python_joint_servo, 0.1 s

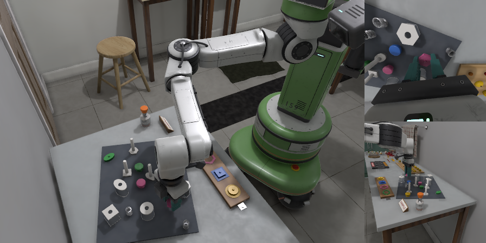R joints 45 88 -99 97 87 -81 64, 900 -40 51, 0 0 -100, 20 98 0, 29. Torso joints 285. Base. Camera 1213 256 802, -55 -46 -70, -64 77 1
arm.servo_j([0.781, 1.533, -1.726, 1.687, 1.510, -1.420, 1.114])
arm.gripper.move(0.029)
torso.move(0.285)
base.move(0.000, 0.000, 0.000)

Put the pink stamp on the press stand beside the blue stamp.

arm.servo_j([0.866, 1.591, -1.698, 1.841, 1.556, -1.440, 1.108])
arm.gripper.move(0.023)
